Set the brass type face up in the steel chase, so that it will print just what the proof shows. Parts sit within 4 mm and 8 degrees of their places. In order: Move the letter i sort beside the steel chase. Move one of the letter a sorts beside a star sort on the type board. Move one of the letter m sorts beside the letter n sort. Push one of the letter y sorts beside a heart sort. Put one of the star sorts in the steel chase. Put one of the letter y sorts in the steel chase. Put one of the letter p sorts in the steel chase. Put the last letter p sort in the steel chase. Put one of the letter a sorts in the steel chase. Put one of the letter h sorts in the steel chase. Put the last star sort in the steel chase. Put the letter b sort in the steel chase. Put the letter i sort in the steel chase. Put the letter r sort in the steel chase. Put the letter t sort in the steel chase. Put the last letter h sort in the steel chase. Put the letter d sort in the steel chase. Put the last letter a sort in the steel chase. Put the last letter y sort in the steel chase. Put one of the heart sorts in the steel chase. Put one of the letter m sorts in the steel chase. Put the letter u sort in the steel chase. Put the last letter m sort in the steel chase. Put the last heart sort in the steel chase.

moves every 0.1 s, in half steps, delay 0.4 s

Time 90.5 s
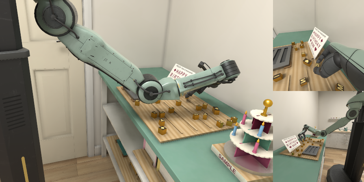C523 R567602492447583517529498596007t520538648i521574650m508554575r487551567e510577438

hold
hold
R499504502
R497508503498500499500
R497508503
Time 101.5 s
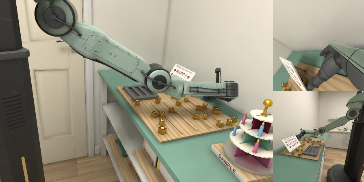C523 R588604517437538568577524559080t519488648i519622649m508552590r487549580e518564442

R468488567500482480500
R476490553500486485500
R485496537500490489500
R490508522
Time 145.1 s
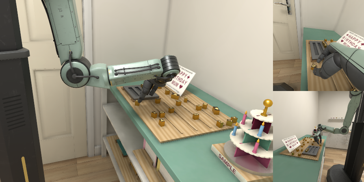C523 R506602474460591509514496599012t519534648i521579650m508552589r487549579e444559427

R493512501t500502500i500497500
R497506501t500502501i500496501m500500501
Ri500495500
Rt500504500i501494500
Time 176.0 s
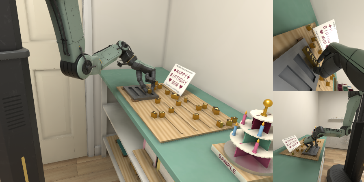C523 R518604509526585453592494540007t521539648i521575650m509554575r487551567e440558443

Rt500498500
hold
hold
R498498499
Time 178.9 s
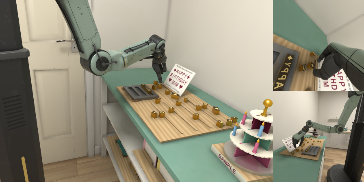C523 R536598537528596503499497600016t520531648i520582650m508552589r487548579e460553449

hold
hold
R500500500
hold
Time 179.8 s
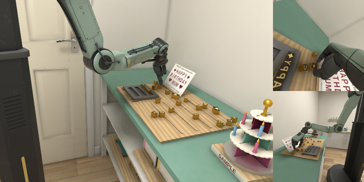C523 R536601537527596504497496600017t520531648i520582650m508552589r487548579e460552449

R497514501t500499501i500498500r499500500
Rt500503501i500495500r499500500
Rt500504500i501495500r500500501
R500500500t500506500i501494500
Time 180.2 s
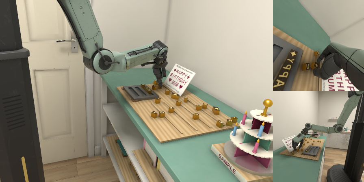C523 R535605537528596504496497600016t520532648i520582650m508553589r487548580e460553449

Rt500506500i501494500
Rt500501500i500497500
Rt500503499i500496499r500500499
Rt501507497i501493497m500500497r500500497
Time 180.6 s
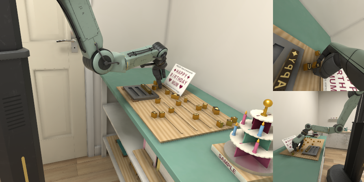C523 R535606537528596504496497600009t520536649i521576650m508553589r486548580e460553449

R500494500t501511497i501490497m500500496r500500496
R500482500t501510497
R499466497502504501500t501510497m500500496r500500496
R494446489502512501500m500500496
R487446475502526501500r500500497
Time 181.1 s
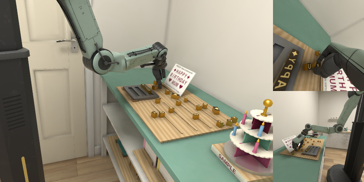C523 R535606537528596504496497600007t520537649i521574650m508553588r487548578e460553449

R479462460503546499500i502490497m500500496r500501497
R473482448503558499500
R472490446505560498500m500500496r500501497
R475496447503560497500
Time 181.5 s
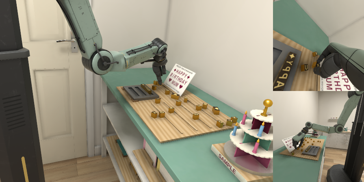C523 R534597535528596503503496600007t520538648i521574650m508553583r487548574e457554446

R475498447503558497500t501510498m500500497r500501497
R475498449504558495500
R475500449502558496500
R475500447500560496500m500501499r500501499
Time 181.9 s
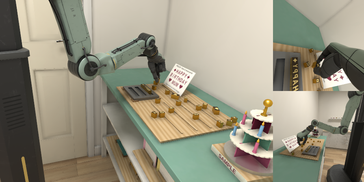C523 R529593523527596495544492589007t520538648i522574650m508553579r487550570e443558437

R477512453500554496500
R481530463500544496500
R487538475499528497500
R496534489
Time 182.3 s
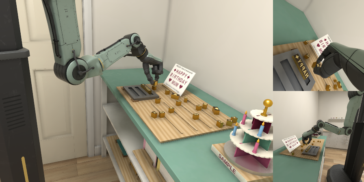C523 R523593511525596486578489561007t520538649i522574650m508553577r486550568e436559431

R499524497
R500512500
hold
hold
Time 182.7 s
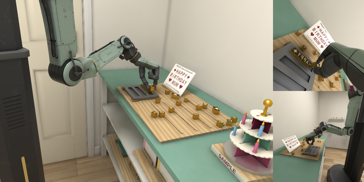C523 R520599504523595480592486537007t520538649i522574650m508554576r486551567e434559428

hold
R499502502500504500500
R501504503500508500500
R501506503501506498500
R500506500
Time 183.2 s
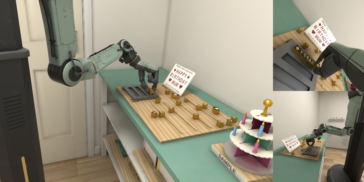C523 R520601504523595479592486537007t520538649i522574650m508554576r486551567e434559428

R496504498
hold
R500500500498498504500
R502502501496498509500
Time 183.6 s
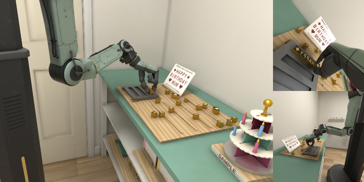C523 R520602504523595479593485534007t520538649i522574650m508554576r486551567e434559429

R504504502496500509500
R504504502497502507500
hold
hold
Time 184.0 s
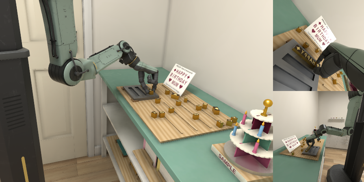C523 R520603504521595478593487534007t520538649i522574650m508554576r486551567e435559430

hold
Rt501505499i500495499
R498500499t499500500i500499500
Rt500499500i500501500
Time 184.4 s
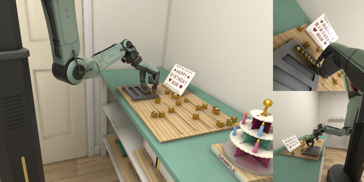C523 R520603504517596476594492534007t519538649i522574650m508554576r486551567e436559432

Rt500499500
Rt500499500i500501500
Rt501498500
Rt501497500i500502500
Rt501497500i500501499
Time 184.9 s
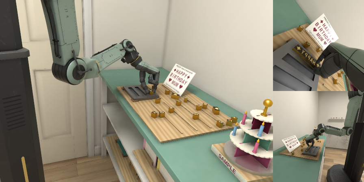C523 R520603504517596476594492534009t519537649i521576651m508554576r486551567e436559432

Rt501497500
hold
Rt500498500
R498500499
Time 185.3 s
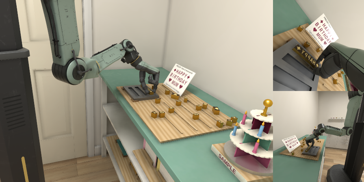C523 R520603504517596476594492534011t519535648i521577651m508554576r486551567e436559432

hold
hold
R500498500t500501500
hold
Rt500502500
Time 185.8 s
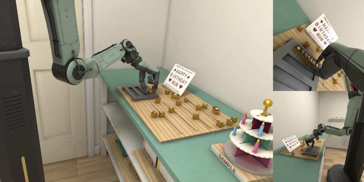C523 R519603504517596476594492534014t520533648i521578650m508554576r486551567e436559432

R500494500i500499501
R500486500
R504472502
R511456505497500501500i500500499m500501504r500498505
R533460515495500502500t500497500i499503499m500498508r500499506
R562480528489502500500t500496500i499505499m500499505r500499506
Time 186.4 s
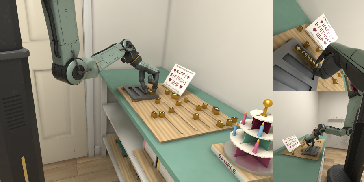C523 R519602504517596476594492534012t520534648i521578650m508554576r486551567e436559432

R583496535486504498500i499504500m500499507r500499507
R588502538487506501500m500500506r500499506
R575510534489504500500r500499505
R550522525492502499500m500500504
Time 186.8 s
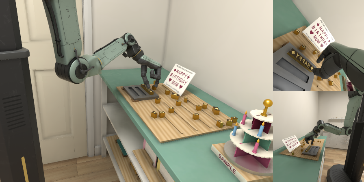C523 R525595506516595474594493534013t520533648i521579650m508553581r487550572e442558440

R527528514
R510522507499500497500
R503514503
R499506502
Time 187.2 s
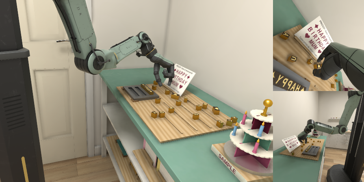C523 R542596514515592464595497531017t520531648i520582650m508553588r487549579e454553454

hold
hold
hold
R499510502t500501500i500499500
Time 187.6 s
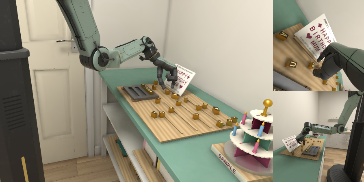C523 R544600515516591462595496531017t520531648i520582650m508553589r487548580e455552455

R501520503t500504499i500495499m500500498r500500498
R500524504t500502500i500498500m499500500r500500501
R498522504t500502500i500498500r500500499
R499516502t500498501i500501501m500500501r500500501
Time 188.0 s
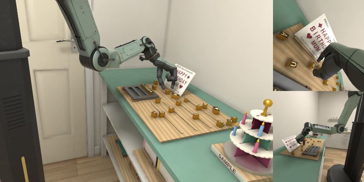C523 R544601515516591462595496531017t520531648i520582650m508553589r487548580e455552455

R500508500t500502500i500497500m500500501
Rt500503500i500495500
Rt500505500i500494500
Ri501495500
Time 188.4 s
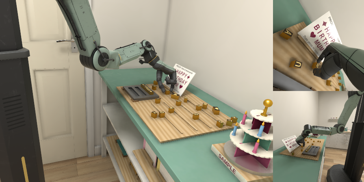C523 R544606516516591462595496531014t520533648i521580650m508552589r487548579e455552456

Rt500503500i501495500
R500500500499500502500t500501499i500497499
Rt501505498i501494498m500500498r500500498
Rt501509498i501491497m500499496r500500496
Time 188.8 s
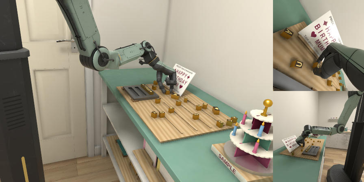C523 R544606516516591462595496531009t520536648i521575650m508552590r487548580e455552456

R500498500t501510498
R500490500t501510498m500500496r500500496
R498478499i502491498m500500496r500500497
R495460498m500500496r500500497
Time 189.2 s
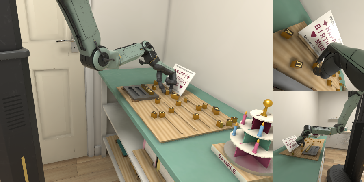C523 R544606516515591462595497531007t520536648i521573650m508552588r487549578e455552456

R485448495501498498500i501491497m500500496r500501497
R458454481502498496500
R430466466501496494500m500500496r500501497
R415480460501496494500
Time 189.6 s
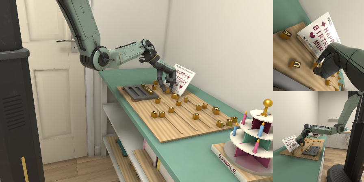C523 R544601516515591462595497531007t520537648i522573650m508552583r487549573e455552456

R411492458501496494500m500500497r500501497
R411498458501496494500m500501498
R415502460501496494500
R433520468502496496500m500502498r500501499
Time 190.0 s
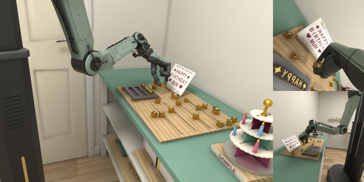C523 R533593511520591464594493534007t520537648i521573650m508552579r487550570e448555449

R454538480501498498500
R478540490
R495532498
R500518500500500500500
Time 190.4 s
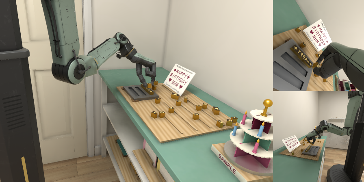C523 R513594501526591467592487537007t520537648i521573650m508554577r487551568e434559429

hold
R500500500
hold
hold
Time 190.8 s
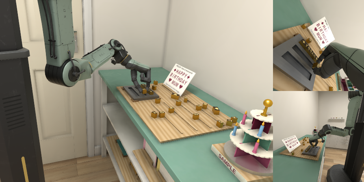C523 R510601500527591467592487537008t520537648i521573650m508555575r487551568e432559426

R502502501499504502500
R504504500499506502500
R503504499
R501504498
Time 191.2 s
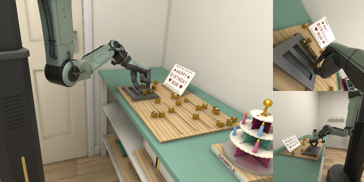C523 R510601500527591467592487537008t520537648i521573650m508555575r486551568e432559426

R496504498
hold
R500502500498500504500
R502504501496500509500
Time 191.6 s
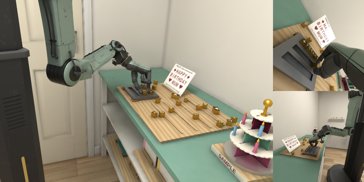C523 R511602500525591466593487535008t520537648i521573650m508555575r486551568e433559428

R504504500496500509500
R503504497497500507500
hold
R501500498
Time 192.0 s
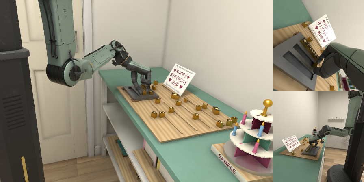C523 R511603500522591465593491535008t520537648i521573650m508555575r487551568e433559429

hold
hold
Rt501507498i501493498
Rt500502499i500498499
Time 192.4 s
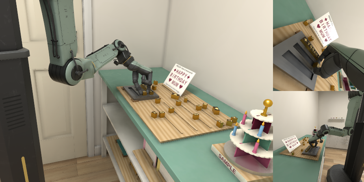C523 R511604500519591463593494535008t520537648i521573650m508555575r486551568e434559430

R498500499t500499500i500501500
hold
Rt500499500
R500498500t500499500i500501500
Rt500498500
R500498500
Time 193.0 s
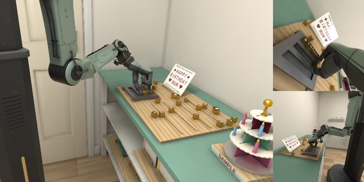C523 R511604499519591463594494535009t520536648i521575650m508555575r487551568e434559430

Rt501500500
Rt500501500
hold
R500498500
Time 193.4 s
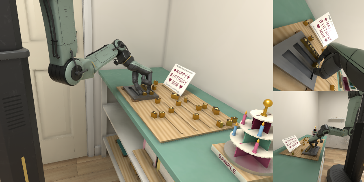C523 R511603499519591463594494535011t520535648i521576650m508555575r486551568e434559430

R498486499
R501474498
R511460490500496500500m500499502r500499502
R526454477499494502500t500498500i499502500m500496505r500498506
